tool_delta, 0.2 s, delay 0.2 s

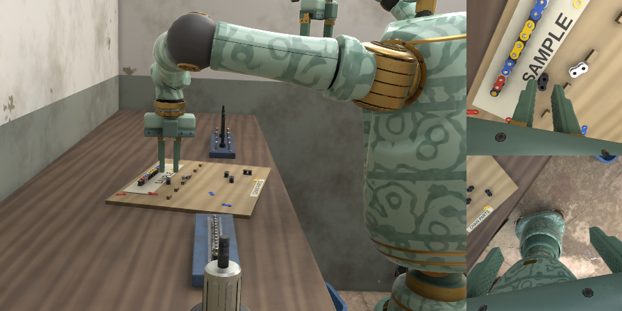R 212 34 1344, 0 100 0, 59 0 81, 110. L -133 306 1142, 0 100 0, 99 0 15, 20. Camera 1205, 1 23 97, 100 -5 0

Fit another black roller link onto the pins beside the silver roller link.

R500500500500500500500 L500498503501501500500
